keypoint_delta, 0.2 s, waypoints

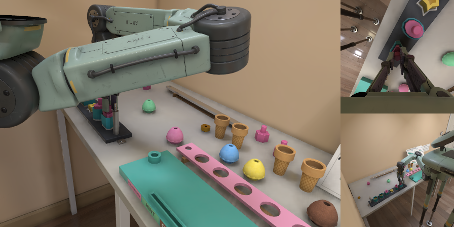R -173 282 673, -1 100 -1, 39 1 92, 14. Base. Camera 370, 2 41 91, 100 -6 0

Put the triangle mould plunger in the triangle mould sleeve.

R500500500496500490504500509 B500500500
